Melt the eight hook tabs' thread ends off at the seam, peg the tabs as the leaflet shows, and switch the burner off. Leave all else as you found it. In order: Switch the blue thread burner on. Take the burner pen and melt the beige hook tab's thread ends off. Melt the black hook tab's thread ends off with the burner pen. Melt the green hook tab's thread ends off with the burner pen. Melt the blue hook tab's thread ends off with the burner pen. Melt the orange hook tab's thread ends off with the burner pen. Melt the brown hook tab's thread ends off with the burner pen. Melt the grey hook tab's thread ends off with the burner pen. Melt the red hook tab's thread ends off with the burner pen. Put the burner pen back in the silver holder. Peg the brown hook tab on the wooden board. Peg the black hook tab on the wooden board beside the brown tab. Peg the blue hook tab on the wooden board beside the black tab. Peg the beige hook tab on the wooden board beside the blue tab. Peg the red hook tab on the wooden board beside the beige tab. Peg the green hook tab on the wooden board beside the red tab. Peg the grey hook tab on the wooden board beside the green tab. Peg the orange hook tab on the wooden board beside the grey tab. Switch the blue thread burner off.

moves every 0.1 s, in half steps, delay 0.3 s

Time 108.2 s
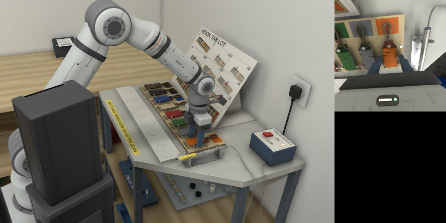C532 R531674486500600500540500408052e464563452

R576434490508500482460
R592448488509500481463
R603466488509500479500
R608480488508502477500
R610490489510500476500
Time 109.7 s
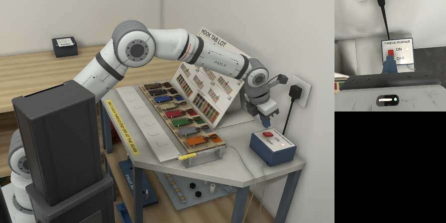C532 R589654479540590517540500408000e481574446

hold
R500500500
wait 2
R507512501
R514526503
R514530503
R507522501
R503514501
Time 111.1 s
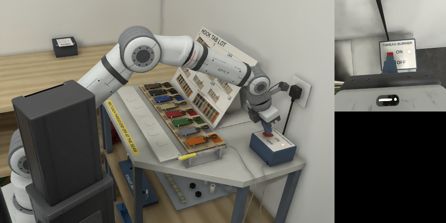C532 R592661480540590517540500408000e484578447

hold
R495482498
R487456495500500500540
R469428487500500500540
R451418481500500500540
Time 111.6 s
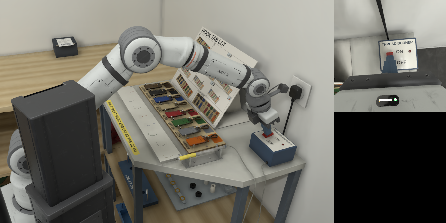C532 R591661479540590517540500408000e484577446

R435424473500500500540
R424438469500500500540
R437456472500500500540
R456472482500500500540
R479488491499500503540
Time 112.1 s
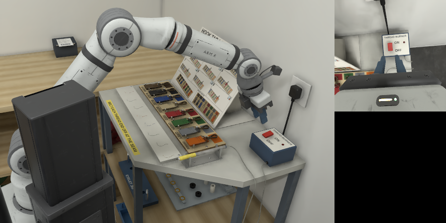C532 R577642474540590517540500408036e468562441

R492496497499500503540
R500500500500500500540
R500500500500500500538
hold
hold
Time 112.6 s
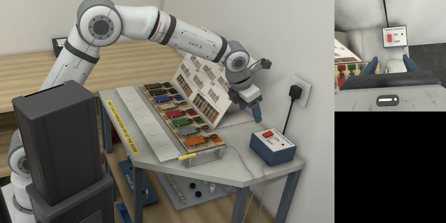C532 R571639471540590517540500408081e462558439

hold
hold
hold
hold
hold
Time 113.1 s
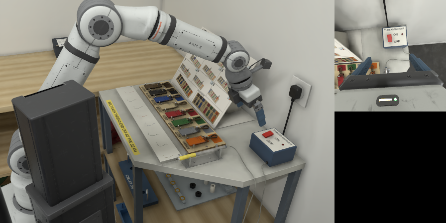C532 R571639471540590517540500408110e462558439

hold
hold
hold
hold
hold
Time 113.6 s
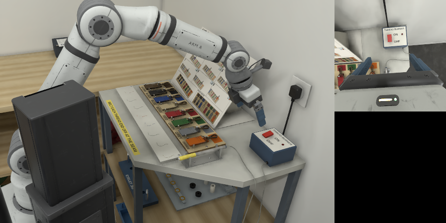C532 R571639471540590517540500408110e462558439

hold
hold
hold
hold
hold
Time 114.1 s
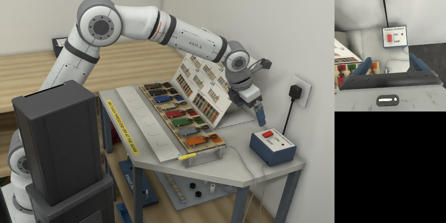C532 R571639471540590517540500408110e462558439

done
